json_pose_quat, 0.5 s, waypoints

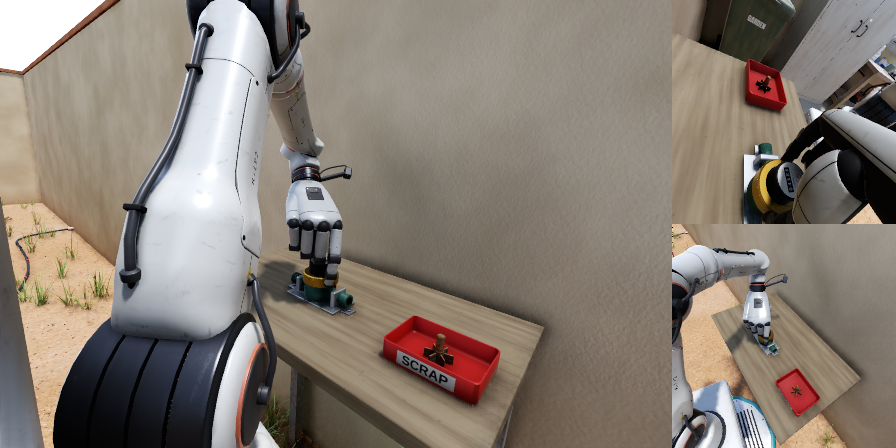R 415 268 846, 0 0 -100, -38 -92 0, 45, tips 19 22 176, 23 113 178, 9 64 89, -14 60 80, -31 59 72. Camera 6 -232 1099, 65 73 -22, 76 -65 6
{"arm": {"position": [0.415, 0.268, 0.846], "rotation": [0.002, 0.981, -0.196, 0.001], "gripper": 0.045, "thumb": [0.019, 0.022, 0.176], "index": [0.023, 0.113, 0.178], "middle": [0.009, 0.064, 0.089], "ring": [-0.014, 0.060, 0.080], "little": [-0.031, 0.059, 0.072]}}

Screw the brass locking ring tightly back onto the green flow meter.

{"arm": {"position": [0.412, 0.269, 0.847], "rotation": [0.007, 0.895, -0.445, -0.001], "gripper": 0.028, "thumb": [0.028, 0.060, 0.168], "index": [0.025, 0.075, 0.170], "ring": [-0.014, 0.061, 0.079], "little": [-0.030, 0.059, 0.073]}}
